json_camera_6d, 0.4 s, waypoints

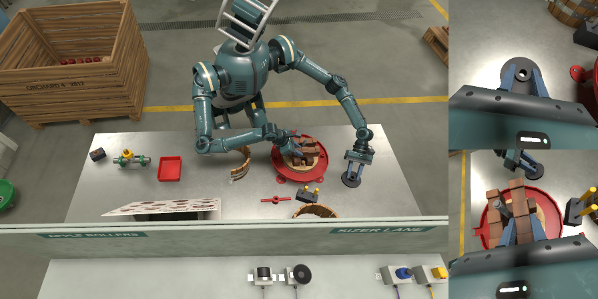R 338 5 1116, 74 37 57, 1 84 -55, 29. L 618 131 1184, -22 97 9, -95 -23 20, 32. Base. Camera 1116, -5 -55 -84
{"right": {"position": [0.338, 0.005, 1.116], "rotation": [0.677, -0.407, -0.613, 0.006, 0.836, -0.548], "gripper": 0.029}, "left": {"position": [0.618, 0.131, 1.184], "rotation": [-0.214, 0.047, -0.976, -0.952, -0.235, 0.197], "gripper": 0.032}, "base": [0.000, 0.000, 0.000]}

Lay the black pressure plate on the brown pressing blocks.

{"right": {"position": [0.338, 0.006, 1.115], "rotation": [0.679, -0.406, -0.612, 0.007, 0.837, -0.547], "gripper": 0.000}, "left": {"position": [0.618, 0.127, 1.178], "rotation": [-0.212, 0.051, -0.976, -0.953, -0.231, 0.195], "gripper": 0.000}, "base": [0.000, 0.000, 0.000]}
